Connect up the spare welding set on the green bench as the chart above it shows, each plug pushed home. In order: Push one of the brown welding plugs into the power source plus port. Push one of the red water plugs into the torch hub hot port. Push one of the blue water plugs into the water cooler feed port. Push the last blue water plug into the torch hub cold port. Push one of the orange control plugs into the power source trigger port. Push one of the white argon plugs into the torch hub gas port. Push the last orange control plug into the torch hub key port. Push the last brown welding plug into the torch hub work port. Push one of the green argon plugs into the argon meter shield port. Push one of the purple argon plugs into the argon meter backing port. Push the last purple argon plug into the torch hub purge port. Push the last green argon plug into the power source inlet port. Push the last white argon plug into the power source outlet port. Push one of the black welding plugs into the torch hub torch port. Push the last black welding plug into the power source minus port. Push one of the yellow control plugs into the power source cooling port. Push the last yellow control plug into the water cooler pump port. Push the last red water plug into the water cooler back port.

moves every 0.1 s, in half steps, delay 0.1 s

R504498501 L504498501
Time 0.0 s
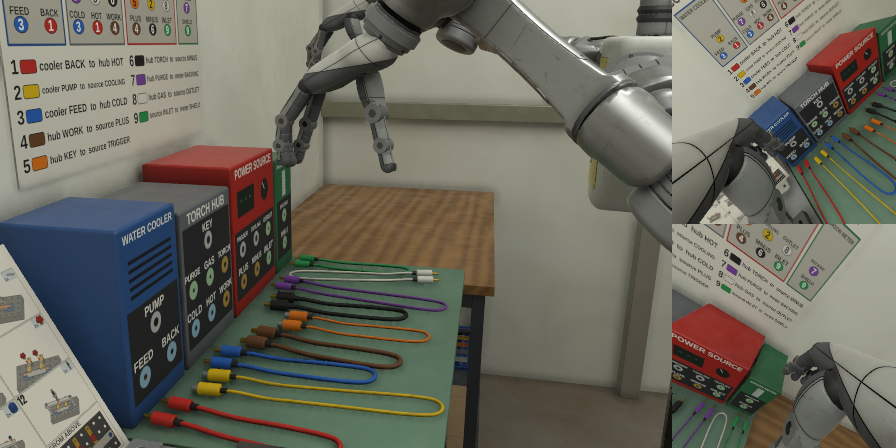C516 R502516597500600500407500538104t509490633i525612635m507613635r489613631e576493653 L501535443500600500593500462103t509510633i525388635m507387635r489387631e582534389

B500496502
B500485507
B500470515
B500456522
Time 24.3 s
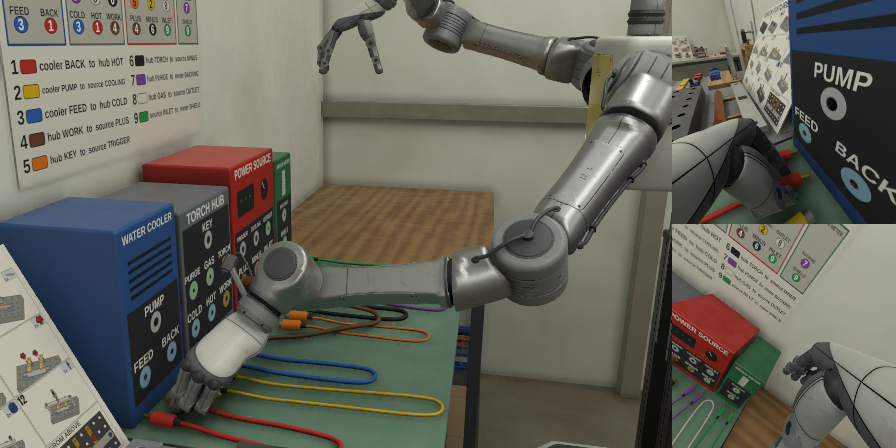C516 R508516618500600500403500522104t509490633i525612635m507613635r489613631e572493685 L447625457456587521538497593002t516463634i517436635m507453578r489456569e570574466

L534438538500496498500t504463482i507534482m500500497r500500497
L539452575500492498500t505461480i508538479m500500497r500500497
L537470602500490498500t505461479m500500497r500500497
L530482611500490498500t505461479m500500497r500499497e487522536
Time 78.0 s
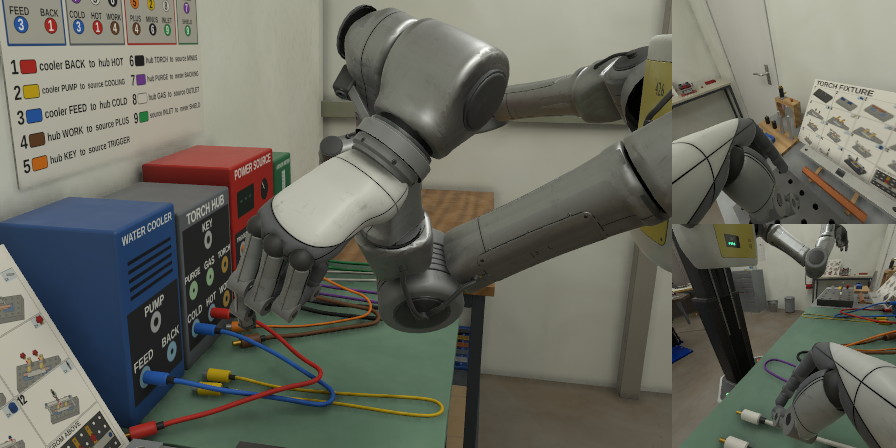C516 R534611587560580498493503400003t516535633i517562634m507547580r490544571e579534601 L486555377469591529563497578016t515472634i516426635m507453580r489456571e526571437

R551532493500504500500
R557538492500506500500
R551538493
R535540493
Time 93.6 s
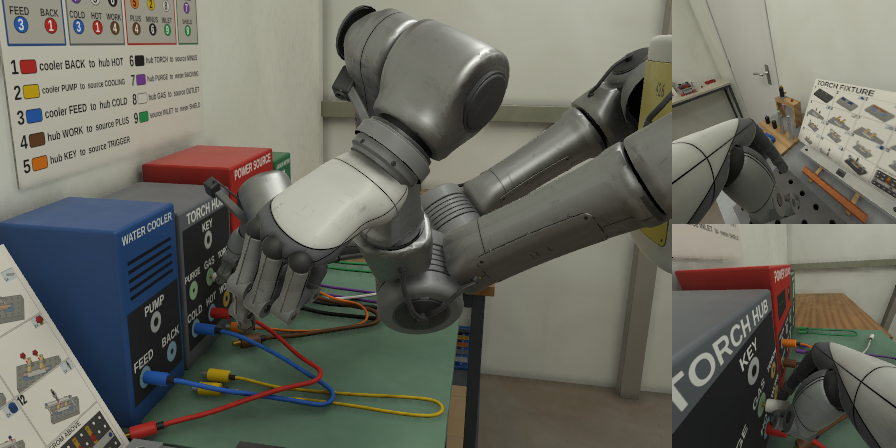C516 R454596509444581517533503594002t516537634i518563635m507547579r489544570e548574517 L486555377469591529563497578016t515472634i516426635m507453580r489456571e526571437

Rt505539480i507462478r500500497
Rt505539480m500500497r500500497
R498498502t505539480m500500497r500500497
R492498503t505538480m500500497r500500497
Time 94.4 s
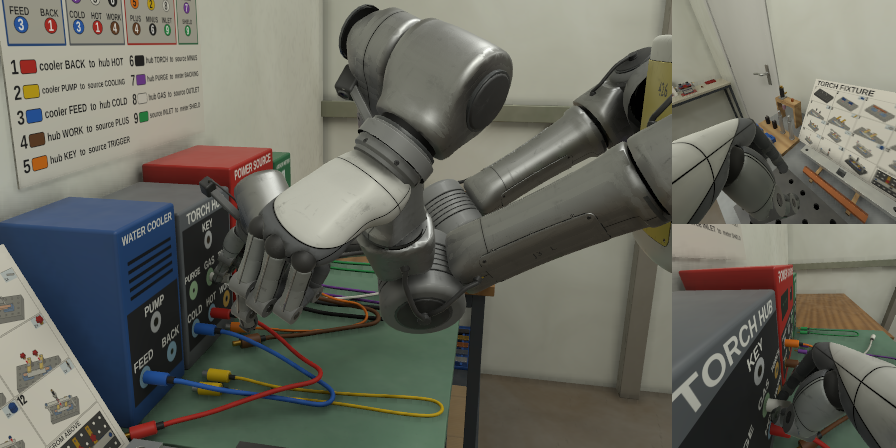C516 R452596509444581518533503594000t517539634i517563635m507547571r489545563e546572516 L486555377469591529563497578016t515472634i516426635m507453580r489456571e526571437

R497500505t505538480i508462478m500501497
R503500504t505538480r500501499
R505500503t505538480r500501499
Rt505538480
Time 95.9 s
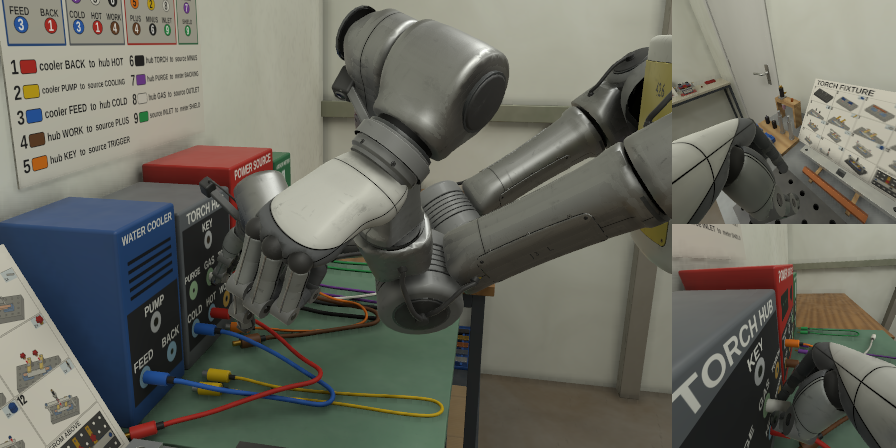C516 R452596509444581517533503594010t516533634i517569635m507548569r489546561e547573516 L486555377469591529563497578016t515472634i516426635m507453580r489456571e526571437

Ri499505500m499499507r500498508
R504496501t500498500m499499504r500498507
R520478497m500497506r500499505
R540454494500496502500t500501500i500499500m500500507r500500503e521528481
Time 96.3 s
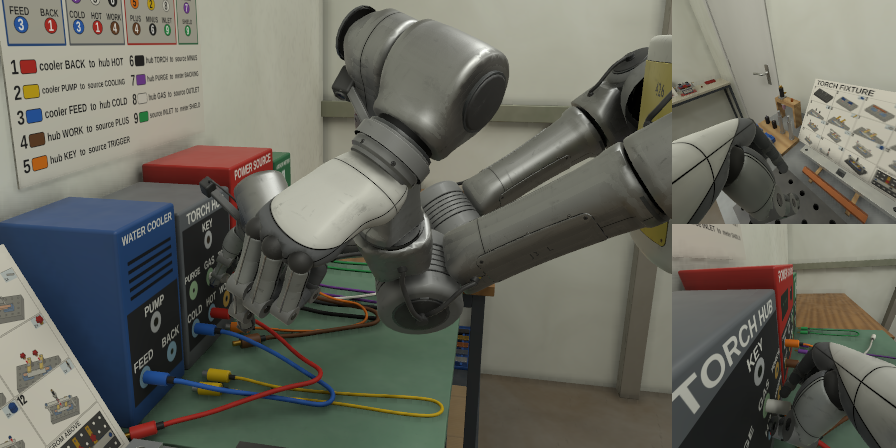C516 R455593509444581517533503594014t515529634i516573635m507546575r489544570e547574517 L486555377469591529563497578016t515472634i516426635m507453580r489456571e526571437

R558454512500488502500t500501500i500498500r500500502e546558483
R570472536500480502500t501511498i502488497m500502502r500500499e561574517
R567494559502474502500t500501500i500498500m500501501r500500501e563570560
R554512567502470502500t500503499i500496499r501500500
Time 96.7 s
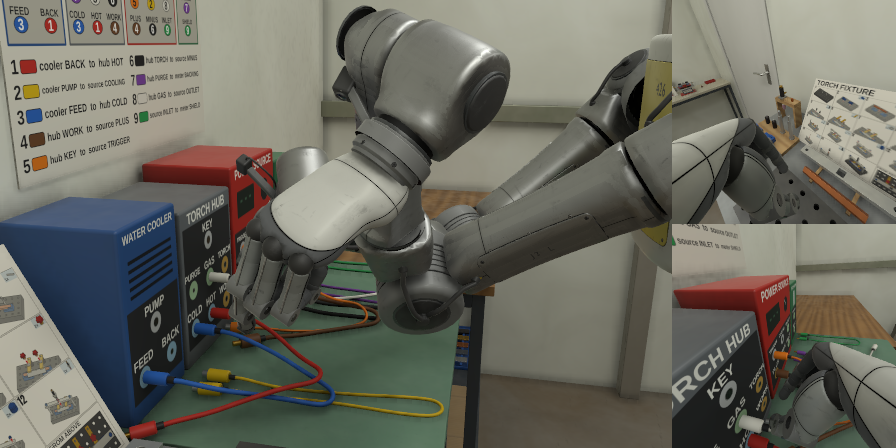C516 R466588514441580509520504598005t516535633i517565634m507547579r489544570e559587520 L486555376469591529563497578016t515472634i516426635m507453580r489456571e526571437

R538542553502476502500t501511497i502488497m500500498r500500498
R522572529502486502500t500499501i500502501m499500500r500500501
R512590512t499503500i500497500m500500499r500500499
R507592507500498500500t498492502i498510502m500500502r500500502e538526513
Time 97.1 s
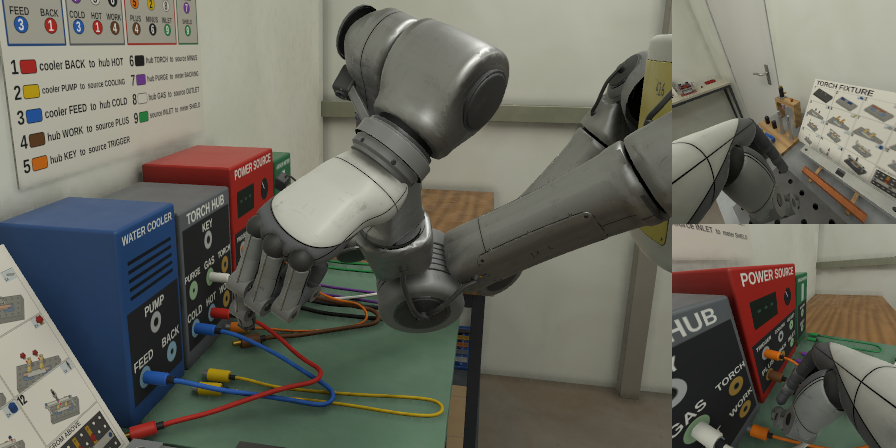C516 R471602522440580503508503600003t516537633i517564635m506547579r489544571e571597529 L486555377469591529563497578016t515472634i516426635m507453580r489456571e526571437

R507562503500498500500
Rm500500501r500500501
R504502501
hold
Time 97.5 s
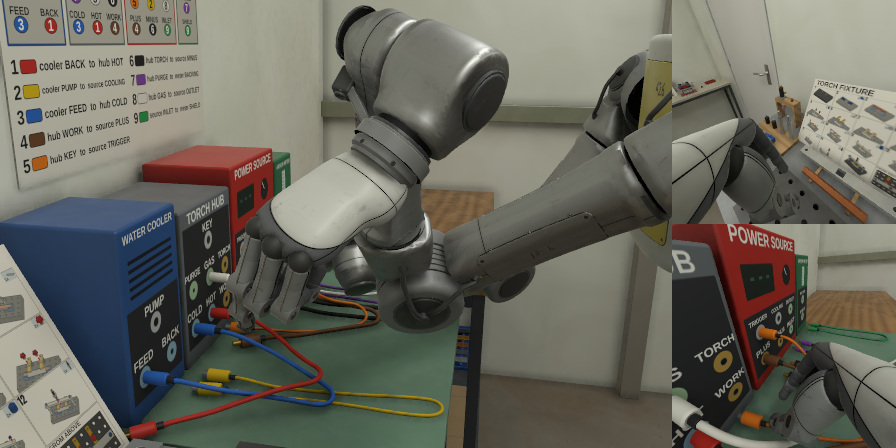C516 R472610522440580502507502600010t516532634i516569635m507547581r489544571e574599531 L486555377469591529563497578016t515472634i516426635m507453580r489456571e526571437

hold
Rt500499501
hold
R484510502
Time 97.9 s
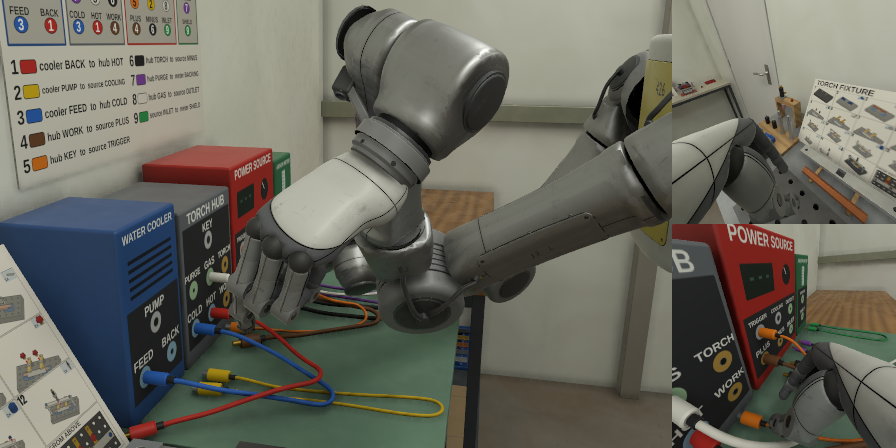C516 R471610522440580502507503600011t515531635i516569635m507547581r489544571e574599531 L486555377469591529563497578016t515472634i516426635m507453580r489456571e526571437

R462526503500502500500
R450538503500504500500
R448540503500504502500
R460540504500504502500t500501499
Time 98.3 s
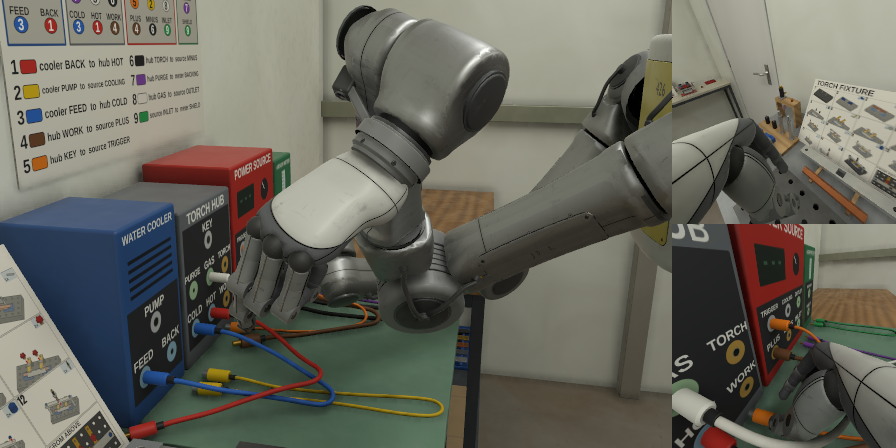C516 R461619523440580504510502600011t515531635i516569635m507547581r489544571e569596527 L486555377469591529563497578016t515472634i516426635m507453580r489456571e526571437

R478540501
R492532501
R498522502
R500510502
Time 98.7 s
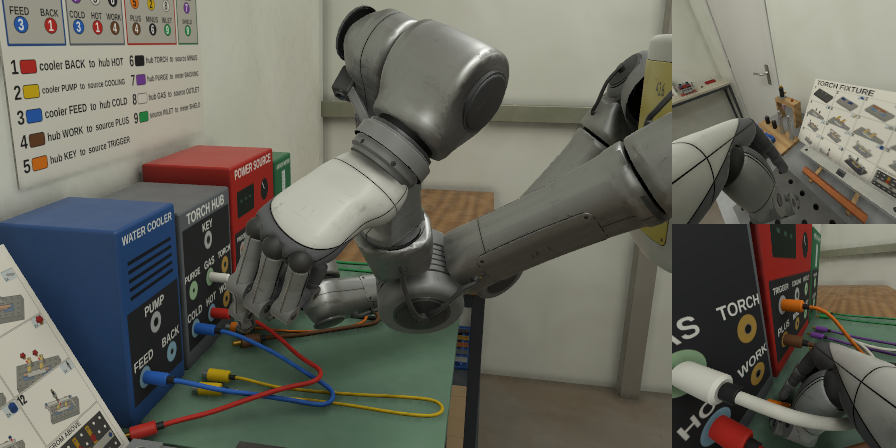C516 R459625523440580504510502599010t516532634i516569635m507547581r489544571e568595525 L486555377469591529563497578016t515472634i516426635m507453580r489456571e526571437

hold
Rt500501500i500499500
Rt500505499i501495499m500500498r500500498
Rt501510497i502490497m500500496r500500497
Rt502521493i503480493r500500497
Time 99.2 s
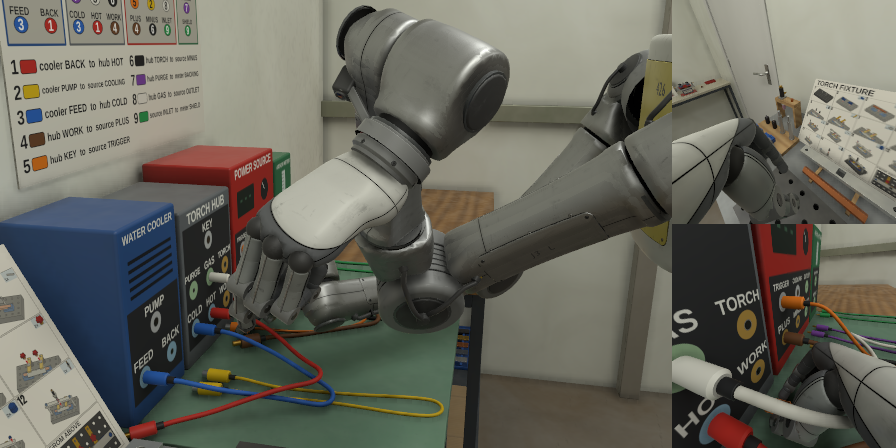C516 R458625523440580504510502599007t516534634i517567635m507547579r489544570e568595525 L486555377469591529563497578016t515472634i516426635m507453580r489456571e526571437

R504500501t504533486i506469485m500500497r500500497
Rt504536483i506465482m500500497r500500497
Rt504536483i507466482m500500497r500500497
Rt504536483m500500497r500500497
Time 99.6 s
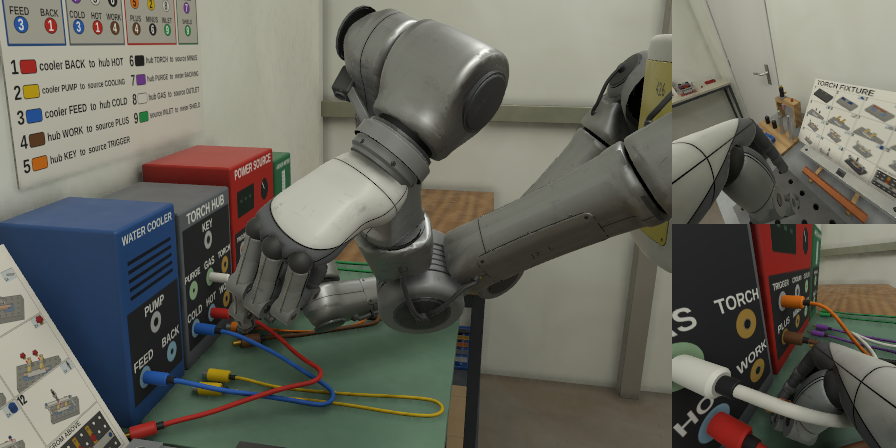C516 R459625523440580504510502599003t516537633i517564634m507548575r489544566e568595525 L486555377469591529563497578016t515472634i516426635m507453580r489456571e526571437

Rt504536482m500500497r500501497
R502498502t504536482m500500497r500501497
R510478501t504536482m500500497r500501497e497498510
R518450499t504535483m500500497r500501498e498498514
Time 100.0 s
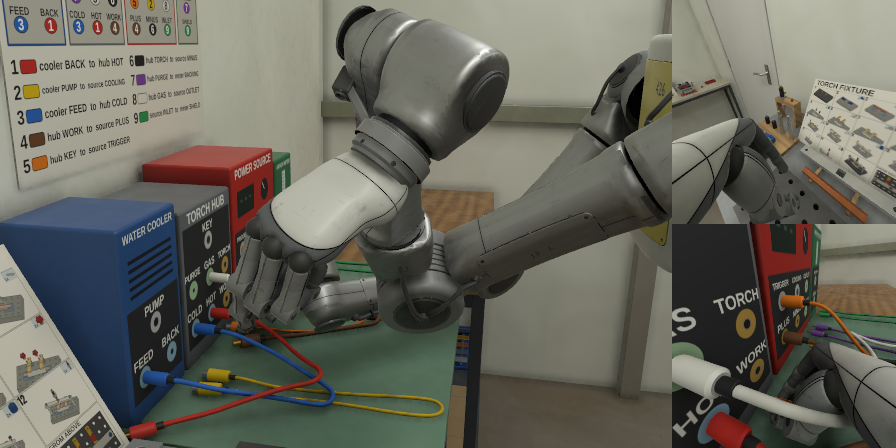C516 R459625523440580504510502599003t516537633i517565634m507548571r489545563e568595526 L486555377469591529563497578016t515472634i516426635m507453580r489456571e526571437

R522424497t503528488i505473487m500500497r500501498e495496511
R521408493t503530487i506471486m500501498r500501499e488490504
R519398491t503534484i506467483r500501499e480482499
R517394490500502498500t504536482i507465481e471476496
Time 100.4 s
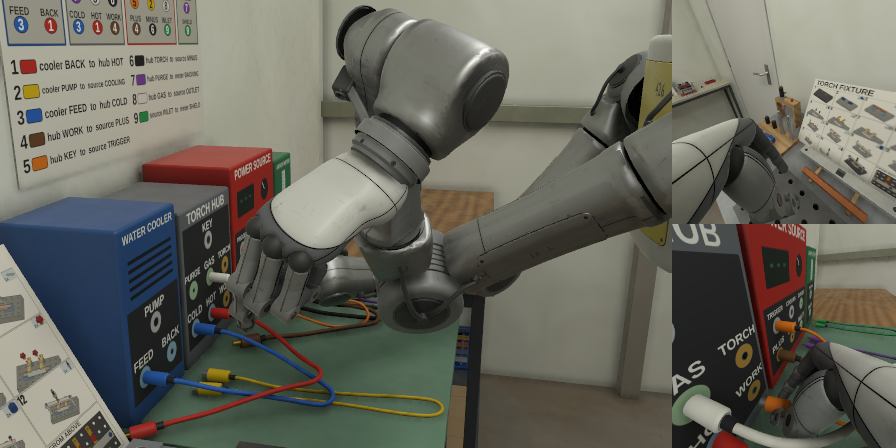C516 R463609522440580504510503599004t516537633i517565634m507548568r489546560e567594528 L486555377469591529563497578016t515472634i516426635m507453580r489456571e526571437

R514398484500504498500t504536482e464470487
R510402474500506498500t504536482e458464476
R501416453500512498500t504536482
R488432433499518496500t504536482e450452404
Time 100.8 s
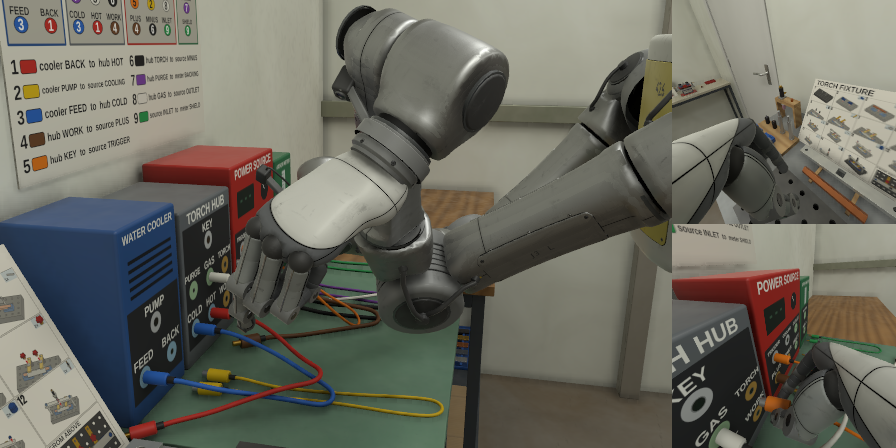C516 R465589518441580506513503599004t516537633i518565634m507549568r489546560e559587523 L486555377469591529563497578016t515472634i516426635m507453580r489456571e526571437

R475452439499516496500t504536482e456450403
R464466463499510496500t504536482e460448447
R472480488t504536482e470460486
R490490501t504536482
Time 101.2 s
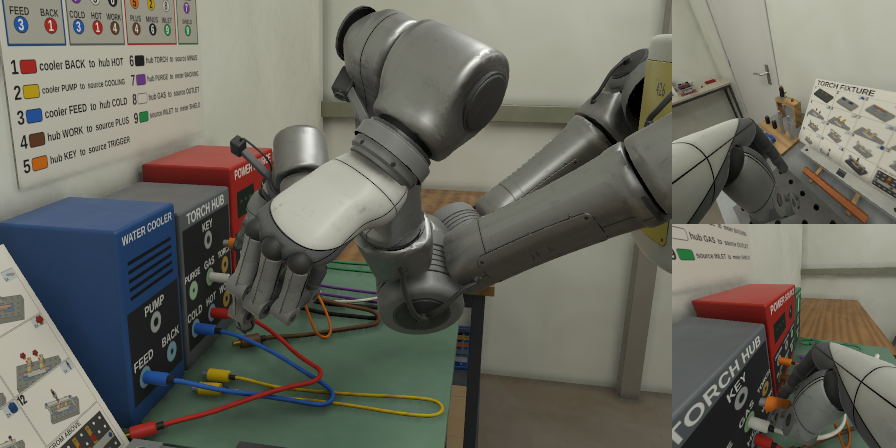C516 R459580508444582511523503597004t516537633i518565634m507549568r489546560e551578510 L486555376469591529563497578016t515472634i516426635m507453580r489456571e526571437

Rt504535483i507466482
Rt503528488i505472487m500500499
Rt501520493i503480492m500501498r499501499
R502498500t501515495i503485495
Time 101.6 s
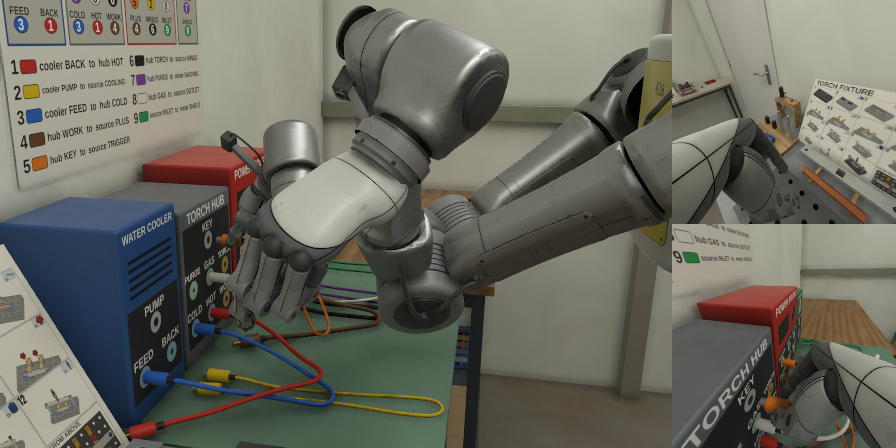C516 R459580508444582511523503597004t516537633i517565634m507549567r489546560e551578510 L486555377469591529563497578016t515472634i516426635m507453580r489456571e526571437

Rt501515495m499500500
R502498502t501516495m500499501r500500501
R498498502t501516495
R488496502t501516495e488486504
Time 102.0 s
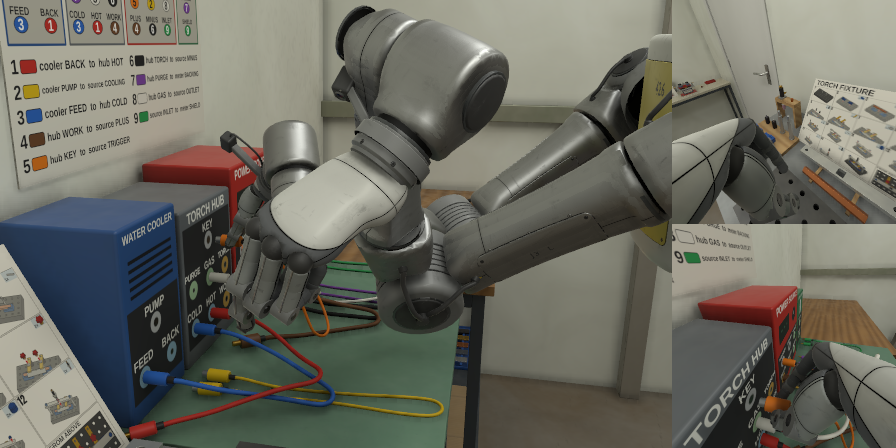C516 R459580508444582511523503597005t516536633i518565635m507549567r488547560e551578510 L486555377469591529563497578016t515472634i516426635m507453580r489456571e526571437

R482496503t501516495e483480509
R486496504t501518494i502482493e486482512
R491498505t501516495i502484494e488484512
R495498505t501516494e490486512
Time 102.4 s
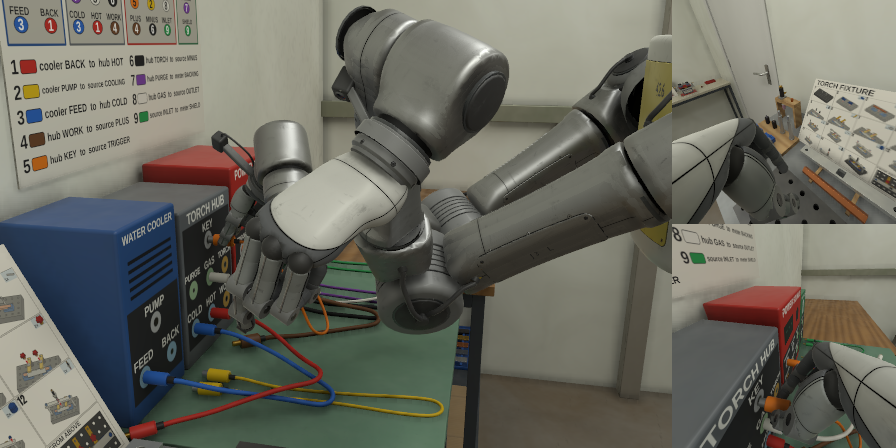C516 R455580508444582511523503597005t516536633i518565635m507549567r488547560e548574512 L486555377469591529563497578016t515472634i516426635m507453580r489456571e526571437

R495498505t501518494i502482494e491488509
Rt502522492i503478491r500499500
Rt502525490i504474489
Rt503529488i506471486
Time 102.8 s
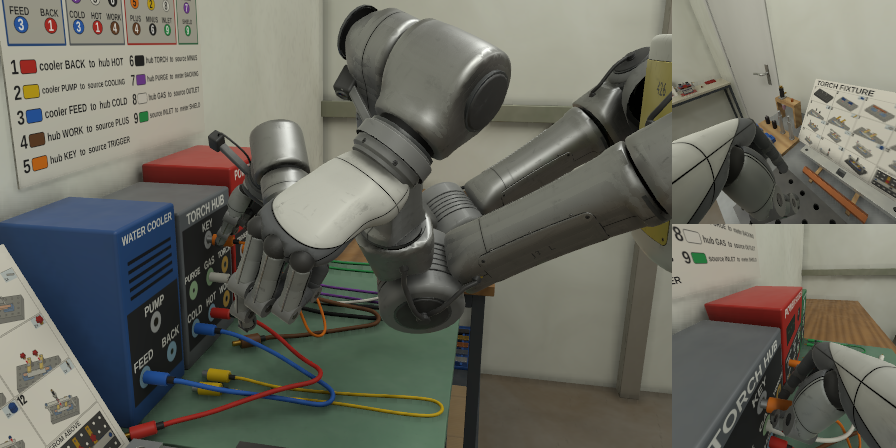C516 R454580509444582511523503597004t516537633i517565635m507549567r489547560e547573514 L486555377469591529563497578016t515472634i516426635m507453580r489456571e526571437

Rt503532485i505467483
Rt504535483i505464480
Rt504536482
R500496502t504535482
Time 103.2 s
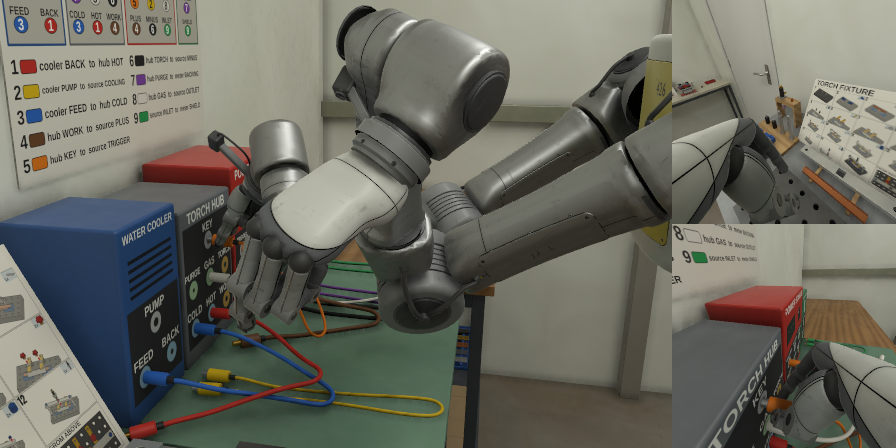C516 R454580509444582511523503597003t516537633i517565635m507549567r489546560e547573514 L486555377469591529563497578016t515472634i516426635m507453580r489456571e526571437

R506496501t504535482
R510496503t504535482
R507496503t504533484i507466482
R499498504t502525490i505473488r500501499e493492507
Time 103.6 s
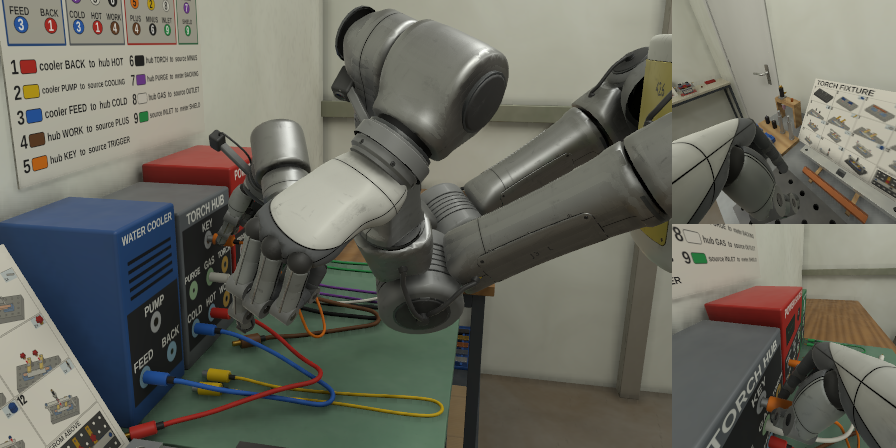C516 R455579509444582511523503597003t517538633i517565635m507549567r489546560e548574514 L486555377469591529563497578016t515472634i516426635m507453580r489456571e526571437

R494498503t501517494i503480492m500501499e490486512
R494498503t501514495i503484494e490486512
R495496505t501519493i504480492
Rt502523491i505476490m500499501r500500501
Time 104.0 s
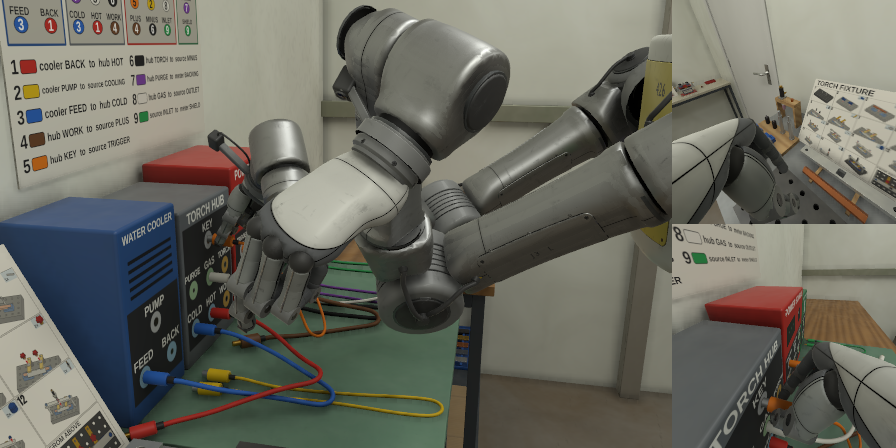C516 R454579509444582511523503597005t516536633i517565635m507550566r488547559e546572516 L486555377469591529563497578016t515472634i516426635m507453580r489456571e526571437

Rt502527489i505473487
Rt502521491i500482491
Rt501519492i496485493
Rt502522490i502481490r500499500
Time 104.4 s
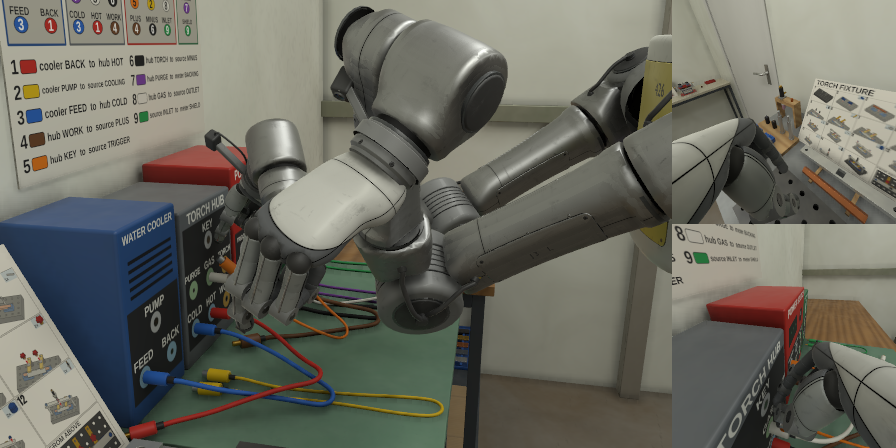C516 R453579509444582511523503597000t518545631i519555632m507548567r488547560e546572516 L486555377469591529563497578016t515472634i516426635m507453580r489456571e526571437

Rt499494503i499509504m499499513r501496511
Rt499496503i499505504
Rt499497503
Rt500501501i499497501m500500503
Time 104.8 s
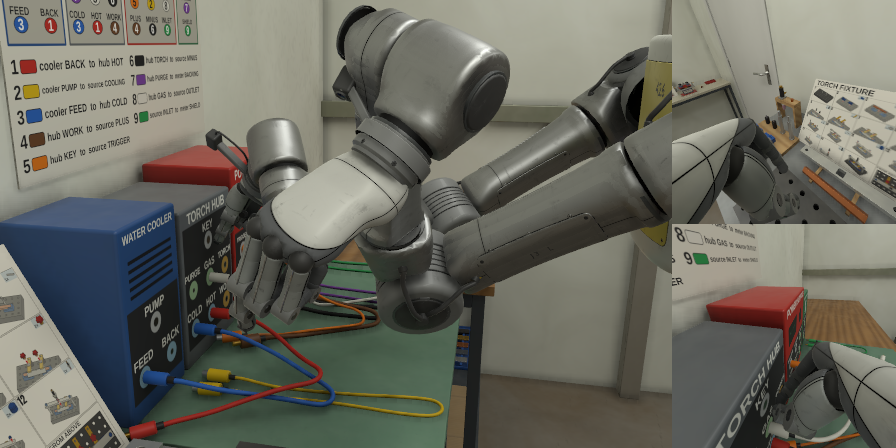C516 R453579509444582511523503597000t517541634i518561636m506547579r489543570e546572516 L486555377469591529563497578016t515472634i516426635m507453580r489456571e526571437

Rt500504500i500494499
Rt501504499i501494498
R514484500t502518493i504481492m500500498r500500498e507508479
R536458499500498500500t503526489i505474488m500500496r500500497e522524440
